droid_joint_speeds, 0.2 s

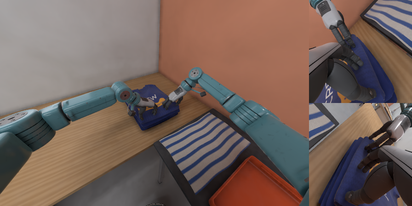R joints 74 27 -53 55 96 -84 -91, 601 -180 897, 19 8 -98, -28 96 2, 60, tips 15 10 124, 21 84 125, 4 85 125. L joints 84 18 -82 81 78 -54 -4, 546 -31 896, 0 0 -100, -41 91 0, 60, tips 15 -9 124, 21 -84 125, 4 -85 125. Torso joints 272. Base. Head -8 42. Camera 165 -12 1334, 73 -10 -67, -14 -99 0

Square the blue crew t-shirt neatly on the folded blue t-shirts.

[-0.02, -0.01, 0.00, -0.03, -0.01, 0.02, -0.03, 0.38, 0.000, 0.000, 0.000, 0.000, 0.000, 0.000, 0.000, 0.000, 0.000, -0.03, -0.01, -0.01, -0.02, -0.02, 0.02, -0.01, 0.38, 0.000, 0.000, 0.000, 0.000, 0.000, 0.000, 0.000, 0.000, 0.000, 0.000, 0.000, 0.000, 0.00, 0.00, 0.00]
